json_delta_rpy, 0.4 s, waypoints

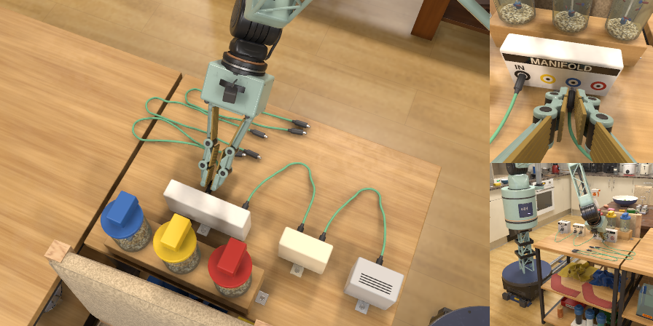R 791 312 806, -33 63 -70, 89 46 0, 11. Base. Camera 381 518 1795, 36 -25 -90, -63 -78 -3

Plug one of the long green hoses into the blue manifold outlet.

{"arm": {"position": {"x": -1.7, "y": 3.2, "z": 0.2}, "rotation": {"roll": 0.8, "pitch": -0.1, "yaw": -0.5}, "grip": 0.00}, "base": {"forward": 0.1, "left": 0.0, "turn_left": 0.0}}
